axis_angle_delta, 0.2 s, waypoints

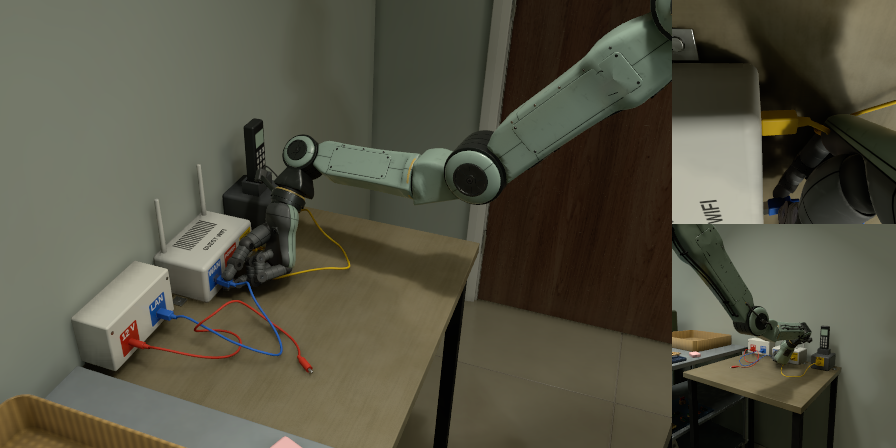R 737 130 822, 45 87 -19, -43 2 -90, 0, tips 9 52 146, 22 71 152, 9 54 75, -13 51 67. Base. Camera 133 1035 1608, 34 -78 -53, -92 -40 0

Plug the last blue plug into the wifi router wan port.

position: 1.2 0.5 0.5; rotation: 0.25 -0.97 0.06 1.0; thumb: 1.5 3.4 -1.7; index: 0.8 -4.5 -2.3; middle: -0.1 0.0 0.1; ring: 0.0 -0.1 0.1
base: 0.0 0.0 0.0
